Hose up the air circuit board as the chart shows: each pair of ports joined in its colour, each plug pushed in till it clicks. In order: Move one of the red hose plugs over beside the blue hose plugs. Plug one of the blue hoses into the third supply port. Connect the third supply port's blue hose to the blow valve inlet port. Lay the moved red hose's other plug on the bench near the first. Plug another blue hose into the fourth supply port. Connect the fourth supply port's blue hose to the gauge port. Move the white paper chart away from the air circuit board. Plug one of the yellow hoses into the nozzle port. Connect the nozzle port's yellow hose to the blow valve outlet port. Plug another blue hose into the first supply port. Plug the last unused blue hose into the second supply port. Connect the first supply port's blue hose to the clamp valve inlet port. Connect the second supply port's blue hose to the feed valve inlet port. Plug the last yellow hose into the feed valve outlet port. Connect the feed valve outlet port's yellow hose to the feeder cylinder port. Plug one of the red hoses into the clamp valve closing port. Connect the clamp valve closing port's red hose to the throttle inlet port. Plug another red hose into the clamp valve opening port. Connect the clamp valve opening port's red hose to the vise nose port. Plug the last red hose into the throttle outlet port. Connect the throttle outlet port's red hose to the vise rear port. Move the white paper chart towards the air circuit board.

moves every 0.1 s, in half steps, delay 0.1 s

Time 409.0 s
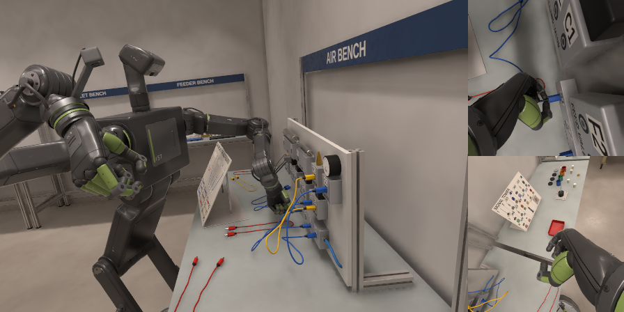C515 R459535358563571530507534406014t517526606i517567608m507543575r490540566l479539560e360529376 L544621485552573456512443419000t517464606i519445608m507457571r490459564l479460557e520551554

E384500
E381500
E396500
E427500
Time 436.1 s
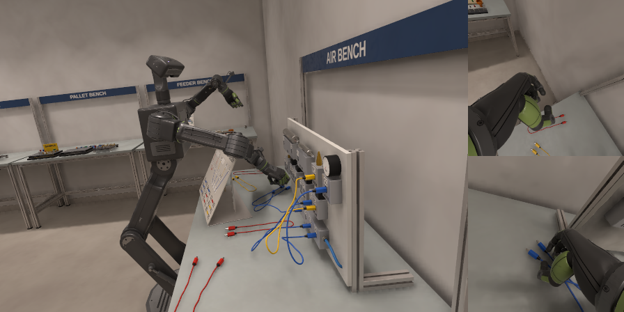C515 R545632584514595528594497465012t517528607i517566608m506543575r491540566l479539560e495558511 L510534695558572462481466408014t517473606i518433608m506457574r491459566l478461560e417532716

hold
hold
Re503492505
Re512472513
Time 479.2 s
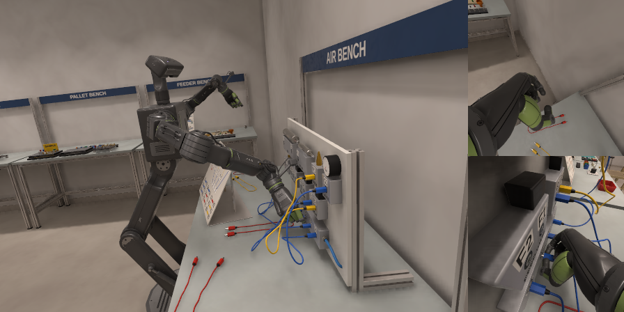C515 R548622471551586504499506400001t516535605i518557608m507544563r490543557l478541551e466545462 L509534694558572462481466408014t517473606i518433608m506457574r491459566l478461560e417532716

hold
hold
R507494502
R503492505
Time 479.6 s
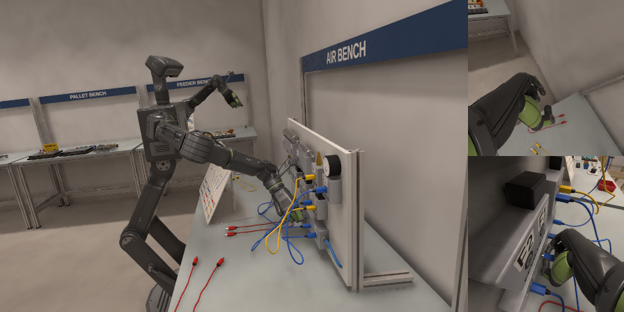C515 R548622471552586504499505400001t516535606i518557608m507545563r490543556l478542551e466545462 L509534694558572462481466408014t517473606i518433608m506457574r491459566l478461560e417532716

R505490505
R510490506
R512490505
R516490506
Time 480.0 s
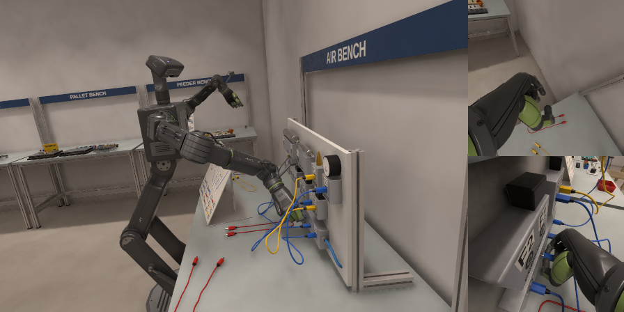C515 R548622472551586504498506400001t516535606i518558609m507545563r490543556l478542551e466545462 L510534694558572462481466408014t517473606i518433608m506457574r491459566l478461560e417532716

R518492506
hold
R516492504
R514492505
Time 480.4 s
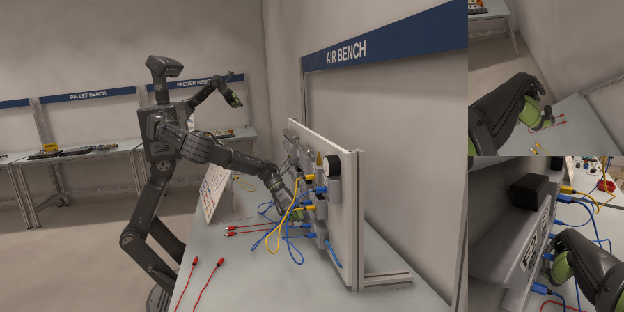C515 R549622472551586504498506400001t516536606i518558609m507545563r490543556l478542551e467545463 L509534694558572462481466408014t517473606i518433608m506457574r491459566l478461560e417532716

hold
hold
R507492504t503511494i502488493
R500494502t500501500i500499500
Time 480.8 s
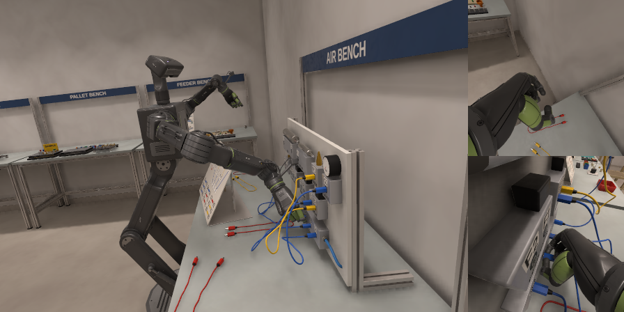C515 R549622472551586504498506400001t516535606i518558609m507545563r490543556l478542551e467545463 L509534694558572462481466408014t517473606i518433608m506457574r491459566l478461560e417532716

R484498502t500498500i500502500
R465500501t500496500i500504500
R454504499t500493500i499507499m500499503r500499502l500499501
R456502497t500493500i499507498m500499506r501497503l501497503
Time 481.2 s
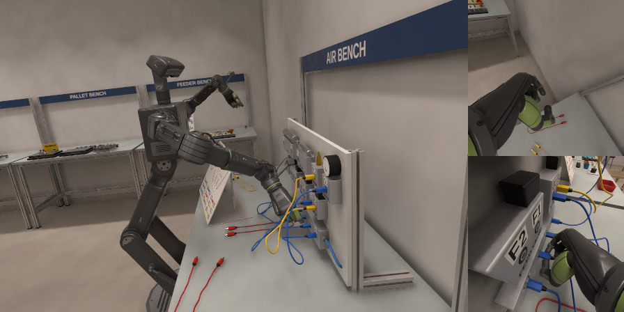C515 R544622472552585504499506400007t516531606i518562609m507545563r490542556l478542551e463545460 L510534695558572462481466408014t517473606i518433608m506457574r491459566l478461560e417532716

R471500499t501497500i499504499r500498506l501498506
Rt501500500m500500506r500499504l501499504
Ri500499500m500500505r500500503l500500503
Rm500499505r500501504l500500502
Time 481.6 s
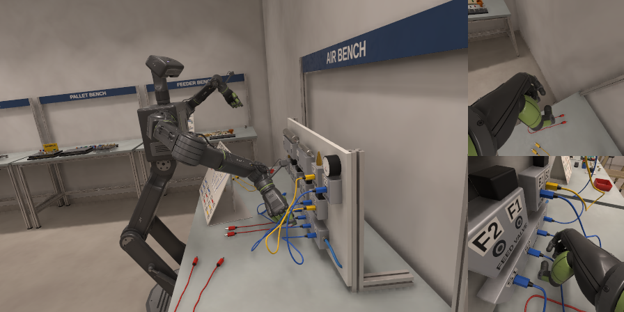C515 R541622472552585504499506400012t517528606i517566608m507544571r490540561l478540556e461545459 L510534694558572462481466408014t517473606i518433608m506457574r491459566l478461560e417532716

Rt501504500i501495500r500500505l501499504
R498498499
Ri501495500
Rt500502500i500495500
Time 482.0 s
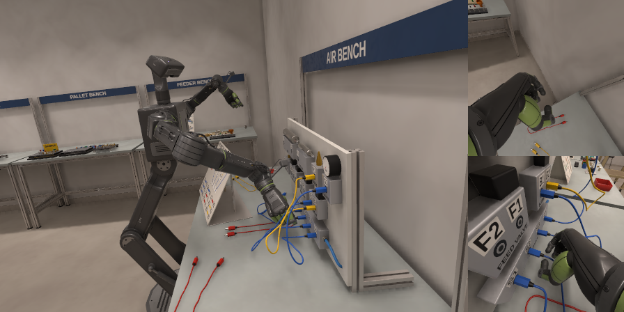C515 R541622472552585504499506400005t518532606i518561608m507543574r490540566l479539560e461545458 L510534694558572462481466408014t517473606i518433608m506457574r491459566l478461560e417532716

Rt500502500i500495500
Rt500502500i500497500
Rt500503500
Rt500503500
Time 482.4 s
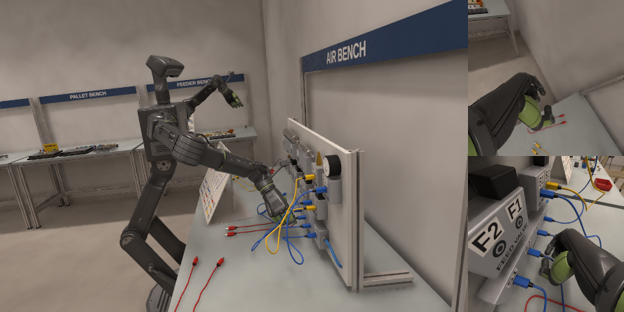C515 R541622472552586504499506400001t518535606i518557608m507543574r490540566l479539560e461545458 L510534694558572462481466408014t517473606i518433608m506457574r491459566l478461560e417532716

Rt500500499i500497499r500500499
Rt500505497i501493497m500500498r500500497l500500498
R500498500t500501499i500498499m499500500r500500499l500500499
R506498499t501506498i501495498m500500498r500500498l500501498
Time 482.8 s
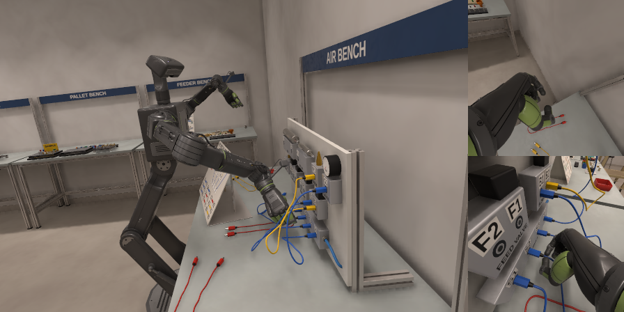C515 R541622472552586504499506400000t518537605i519553607m507543573r490540564l479539559e461545459 L510534694558572462481466408014t517473606i518433608m506457574r491459566l478461560e417532716

R512498499t500500502i499504502m500500501r500500502l500500501
R518498499i499504502e517498510
R521496503i499505502e519498512
R517498502t501500501e515498509
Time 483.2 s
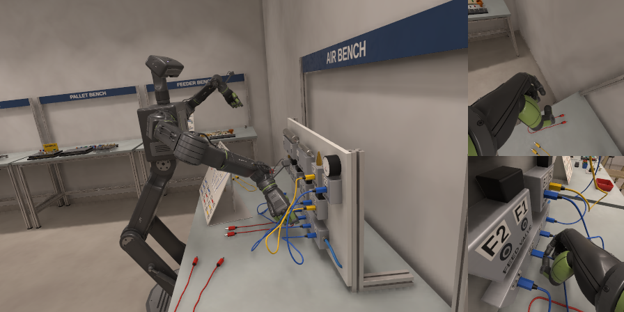C515 R543623472551586504499506400000t516538606i518557608m507543574r490540566l479539559e463545460 L509534694558572462481466408014t517473606i518433608m506457574r491459566l478461560e417532716

R518496499
Rt502499502
R515496500
R502496501
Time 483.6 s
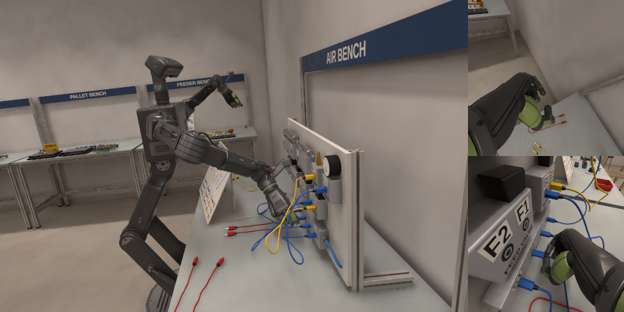C515 R543623471551586504499506400000t516538606i518558608m507543574r490540566l479539559e463545460 L509534695558571462481466408014t517473606i518433608m506457574r491459566l478461560e417532716

R490496501t503498502
R487500499
Ri500499500
Rt499500499i500498499
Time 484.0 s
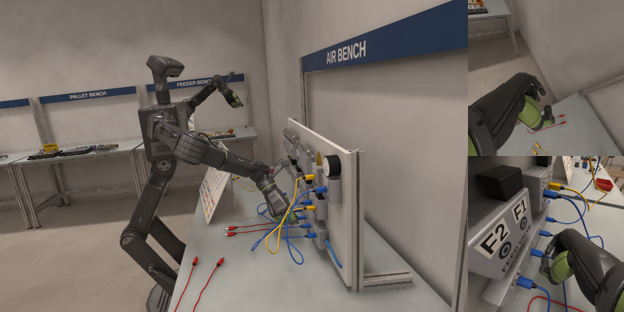C515 R542623472552585504499506400000t519536608i518559609m507543574r490540566l479539559e462545459 L510534695558572462481466408014t517473606i518433608m506457574r491459566l478461560e417532716

hold
Rt499501499
hold
R492488502499498502500t499488500i499512500
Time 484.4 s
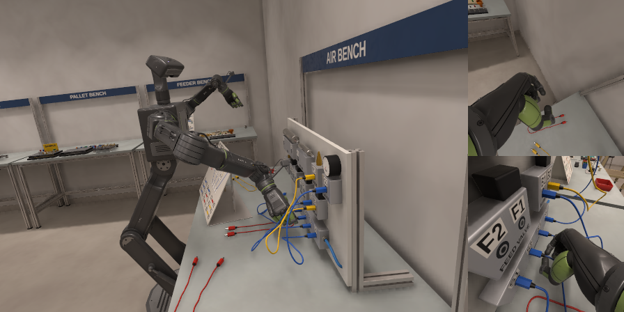C515 R541622472552585504499506400000t518537607i518557608m507543574r490540566l479539559e462545459 L510534694558572462481466408014t517473606i518433608m506457574r491459566l478461560e417532716

R481470505497494505500
R474446519496488509500i499510500
R478426543493478520500
R486418566494470524500
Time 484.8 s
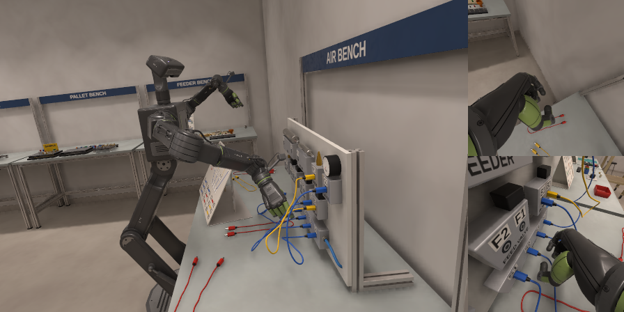C515 R537613476544590506508503400016t517525607i517569608m507543574r490540566l479539559e458541457 L510534694558572462481466408014t517473606i518433608m506457574r491459566l478461560e417532716

R492424581498468525500e518466508
R491432585504466522500
R486438588509466518500
R473448589512466514500
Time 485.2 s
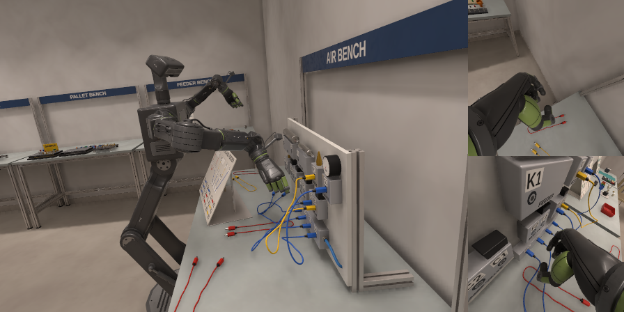C515 R534598495527595516531507405016t517525607i517569608m507543574r490540566l479539559e461534458 L510534695558572462481466408014t517473606i518433608m506457574r491459566l478461560e417532716

R463452590513464509500
R454460586514464505500e496484499
R448466588513462501500e496484499
R447476582510462499500
